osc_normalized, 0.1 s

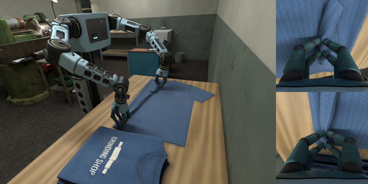R 457 -340 33, -19 -1 -98, 98 6 -19, 0, tips 19 1 130, 19 17 130, -19 17 130, -19 1 129. L 511 142 40, -20 -1 -98, -98 -6 20, 0, tips 19 5 132, 19 -10 132, -19 -9 132, -19 7 132. Base. Camera 858 -833 536, -43 77 -47, 89 46 -6

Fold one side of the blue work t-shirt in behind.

[0.000, 0.000, 0.000, 0.000, 0.000, 0.000, 1.00, 0.000, 0.000, 0.000, 0.000, 0.000, 0.000, 0.000, 0.000, 0.000, 0.000, 0.000, 0.000, 0.000, 0.000, 0.000, 0.000, 0.000, 0.000, 1.00, 0.000, 0.000, 0.000, 0.000, 0.000, 0.000, 0.000, 0.000, 0.000, 0.000, 0.000, 0.000, 0.000, 0.000, 0.000]
